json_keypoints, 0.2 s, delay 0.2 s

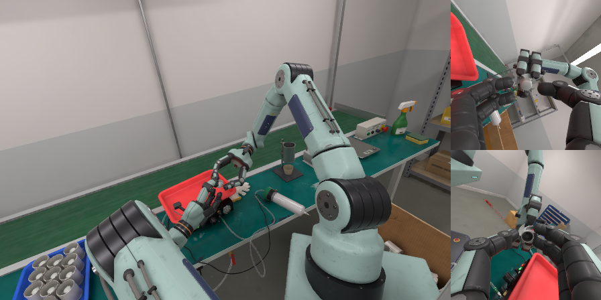R 457 -386 249, 26 95 -17, 86 -14 49, 25, tips 0 -24 176, 15 24 178, -15 24 178. L 467 -356 244, -26 -95 17, -21 23 95, 40, tips 0 32 158, 15 -31 160, -15 -31 160. Camera 165 200 764, 35 -79 -50, -93 -34 -12
{"right": {"points": [426.0, -500.5, 270.2, 437.1, -383.2, 238.1, 476.2, -389.6, 260.4], "thumb": [0.0, -24.1, 176.4], "index": [15.2, 23.6, 177.7], "middle": [-15.2, 24.2, 177.6]}, "left": {"points": [498.3, -242.3, 223.9, 461.0, -349.5, 273.0, 473.4, -363.2, 215.9], "thumb": [0.0, 31.9, 158.5], "index": [15.2, -30.5, 160.3], "middle": [-15.2, -30.5, 160.3]}}

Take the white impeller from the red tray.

{"right": {"points": [426.0, -500.2, 270.5, 443.4, -383.9, 242.0, 469.8, -388.2, 257.0], "thumb": [0.0, -17.2, 174.2], "index": [15.2, 18.8, 176.5], "middle": [-15.2, 19.3, 176.4]}, "left": {"points": [495.5, -250.4, 225.1, 458.5, -357.7, 274.1, 470.9, -371.3, 217.0], "thumb": [0.0, 31.8, 158.5], "index": [15.2, -30.2, 160.6], "middle": [-15.2, -30.2, 160.6]}}
